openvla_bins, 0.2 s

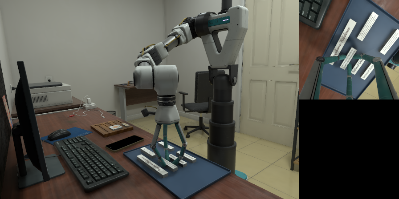R 64 215 661, 4 98 18, 82 -14 55, 26, tips 0 -19 200, 17 11 199, -16 11 199. Base. Camera 355, -5 -98 -18

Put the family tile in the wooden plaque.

126 116 129 128 128 128 16 128 128 127 128 128 128 128 127 127 128 128 128
